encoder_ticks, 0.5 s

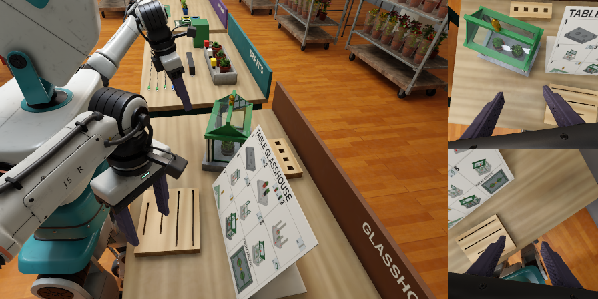R joints 145 53 -110 125 130 -94 101, 301 -209 302, 0 0 -100, -57 -82 0, 72. L joints 135 57 -93 128 -63 102 -87, 333 234 319, 23 9 -97, 36 -93 0, 80. Torso joints 392. Base. Camera 428 -521 768, 4 75 -66, 100 -2 3
3703,2651,791,3467,3530,982,3202,72,3585,2692,987,3503,1329,3212,1059,80,392,0,0,2048

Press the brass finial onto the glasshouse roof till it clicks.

done
